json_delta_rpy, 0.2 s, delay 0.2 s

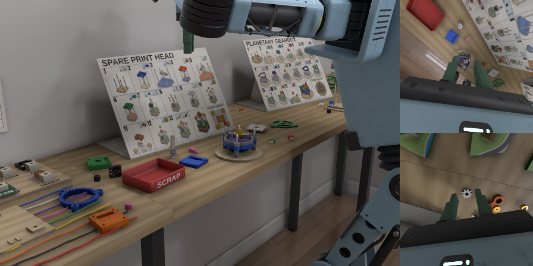R 419 -690 44, 1 0 -100, -90 -43 -1, 36. L 400 369 301, 1 0 -100, 57 -82 1, 33. Base. Camera -386 1211 429, 63 -71 -30, -75 -66 0

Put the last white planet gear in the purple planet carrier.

{"right": {"position": {"x": 0.0, "y": 0.8, "z": -11.1}, "rotation": {"roll": 0.0, "pitch": 0.0, "yaw": -0.6}}}
